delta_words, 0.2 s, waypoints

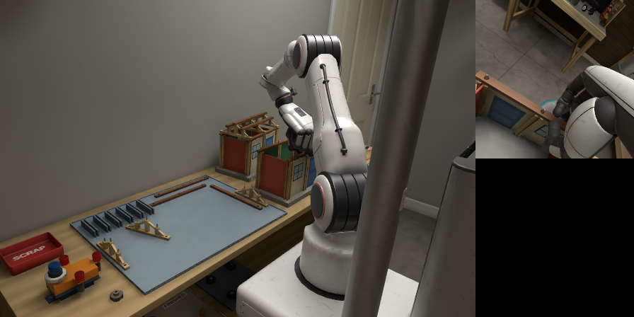R 249 452 1209, 2 100 2, 74 0 -68, 0, tips 25 53 153, 26 83 155, 9 64 89, -15 60 80, -31 59 72. Base. Camera 616, 1 36 93, 100 -4 0

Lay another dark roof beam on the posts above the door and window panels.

R right 0t500499500i500501500m500500500r500499500l501500501
